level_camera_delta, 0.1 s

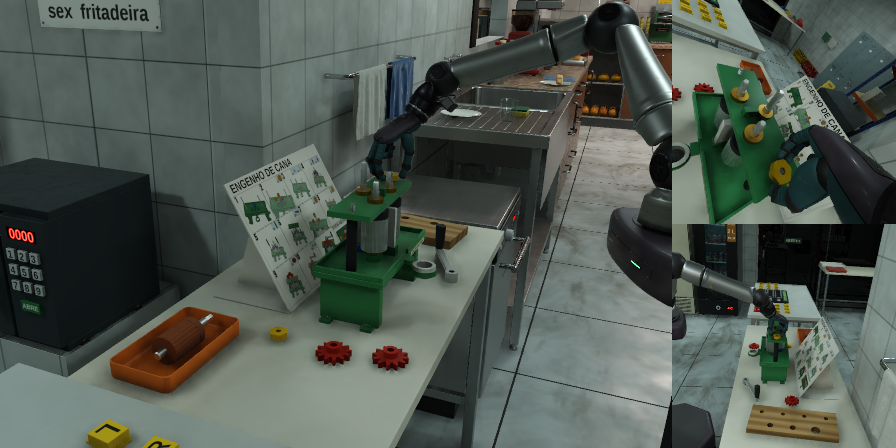R 129 384 1388, -2 100 0, -96 -2 -28, 37, tips 15 20 125, 24 71 126, 6 73 126, -10 40 66, -21 39 59. Base. Camera 1380, 0 34 94, 100 -1 0

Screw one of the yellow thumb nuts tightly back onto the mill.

R500499499499535501491t500504500i500494500m500494500r500500500l501500500 B500500500
